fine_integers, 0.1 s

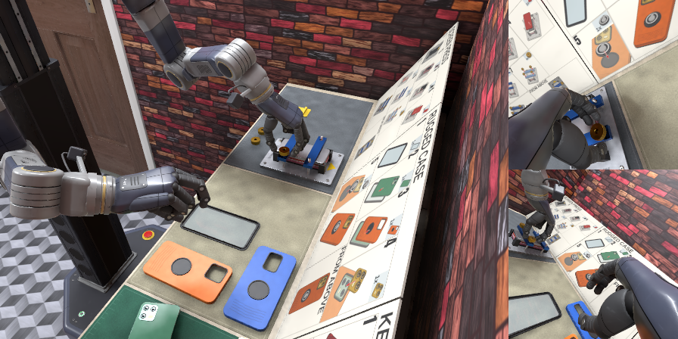R 437 -140 142, 39 35 -85, 63 56 53, 37, tips 15 20 125, 24 73 125, 6 73 125, -10 40 66, -21 39 59. L 496 171 69, 0 -1 -100, -98 -17 0, 34, tips 15 -22 124, 24 -71 126, 6 -72 125, -10 -41 64, -22 -40 59. Base. Camera 755 -508 635, -34 67 -66, 90 42 -3
43661,-13966,14248,11553,25766,7351,3743,1517,2024,12472,2365,7271,12524,602,7264,12517,-969,4010,6635,-2096,3873,5941,49578,17123,6921,24020,-20170,53,3435,1455,-2231,12394,2409,-7126,12566,610,-7205,12541,-1026,-4101,6433,-2188,-4002,5854,0,0,0

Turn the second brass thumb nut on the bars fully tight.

43660,-13962,14249,11556,25767,7358,3715,1532,2030,12473,2364,7275,12522,600,7269,12513,-977,4093,6604,-2068,3875,5941,49572,17180,6862,27742,-14608,-78,3401,1467,-2223,12396,2406,-7120,12568,611,-7215,12481,-1028,-4118,6533,-2167,-4020,5888,-1,3,-1
